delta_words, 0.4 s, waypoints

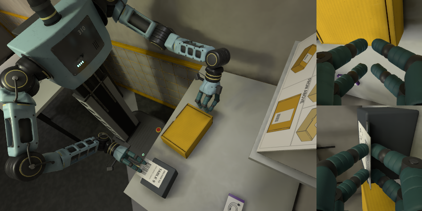R -250 776 202, 83 21 -51, -18 98 11, 0, tips 19 -7 132, 19 7 132, -19 8 131, -19 -7 132. L 52 703 419, -25 89 -39, 74 43 51, 4, tips 18 10 131, 19 -10 131, -19 -10 131, -19 10 131. Base. Camera 854, -19 82 54, 98 22 0

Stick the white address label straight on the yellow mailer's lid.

R left 11 up 60 away 7t500510494i500483491m500485492r500515491 L right 0 open 1t500500500i500500500m500499500r500500500 B500500500
